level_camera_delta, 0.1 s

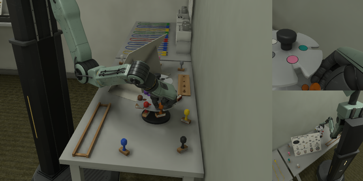R 110 612 1007, -7 94 34, 98 0 19, 17, tips 19 37 148, 30 73 150, 8 72 150, -14 52 67. Base. Camera 728, 0 47 88, 100 0 0

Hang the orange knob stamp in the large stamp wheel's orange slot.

R492501501500511500485t501508498i499495499m500497499r500500500
